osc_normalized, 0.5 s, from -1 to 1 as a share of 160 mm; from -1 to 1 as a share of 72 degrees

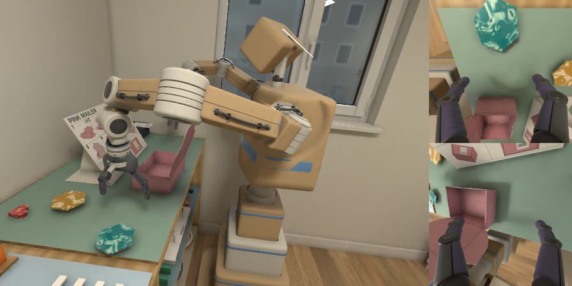R 458 -211 189, 10 42 -90, 0 -91 -42, 126, tips 0 -75 146, 0 74 147. L 466 294 124, 2 -13 -99, 100 4 1, 117, tips 0 67 146, 0 -66 147. Base. Camera 181 823 530, 5 -93 -37, -99 -9 8

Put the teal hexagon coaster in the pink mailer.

[0.000, 0.004, 0.001, 0.000, 0.000, 0.000, -1.00, 0.000, 0.000, 0.000, 0.000, 0.000, 0.000, -0.027, 0.469, -0.049, 0.080, 0.014, 0.095, -0.88, 0.000, 0.000, 0.000, 0.000, 0.000, 0.000, 0.000, 0.000, 0.000]
